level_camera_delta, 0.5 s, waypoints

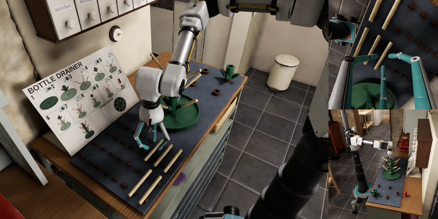R -42 667 551, 1 100 0, -82 1 57, 38, tips 0 -25 199, 22 12 199, -22 13 199. Camera 723, 0 66 75, 100 0 0

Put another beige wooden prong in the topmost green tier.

R499524501500500501500t500500500i500500500m500500500
